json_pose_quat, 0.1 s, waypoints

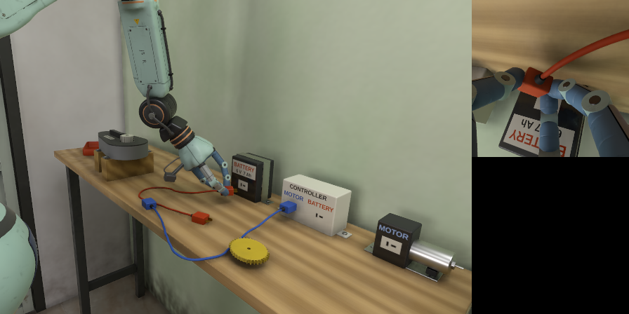R 508 -60 43, 49 -41 -77, 68 73 4, 14, tips 0 -35 146, 5 1 147, -5 1 147. Base. Camera -72 -582 335, 74 62 -26, 65 -76 5
{"arm": {"position": [0.508, -0.060, 0.043], "rotation": [0.322, 0.353, 0.872, -0.107], "gripper": 0.014, "thumb": [0.000, -0.035, 0.146], "index": [0.005, 0.001, 0.147], "middle": [-0.005, 0.001, 0.147]}, "base": [0.000, 0.000, 0.000]}

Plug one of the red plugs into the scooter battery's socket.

{"arm": {"position": [0.499, -0.062, 0.046], "rotation": [0.335, 0.181, 0.923, -0.046], "gripper": 0.032, "thumb": [0.000, -0.011, 0.137], "index": [-0.026, -0.015, 0.120], "middle": [0.026, -0.016, 0.119]}}
